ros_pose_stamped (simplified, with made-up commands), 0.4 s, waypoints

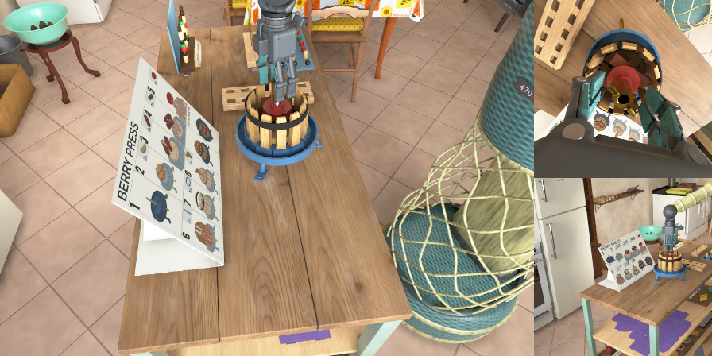R 668 -250 216, -1 0 -100, -17 99 0, 68. Base. Camera 909 414 726, -19 -61 -77, -95 32 -1
pose: {position: {x: 0.6676, y: -0.2505, z: 0.2164}, orientation: {x: 0.084, y: -0.996, z: -0.002, w: 0.003}}
gripper: {position: 0.0676}
base: {forward: 0.0000, left: 0.0000, turn_left: 0.000}

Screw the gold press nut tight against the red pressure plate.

pose: {position: {x: 0.6675, y: -0.2504, z: 0.2157}, orientation: {x: 0.264, y: -0.965, z: -0.001, w: 0.003}}
gripper: {position: 0.0257}
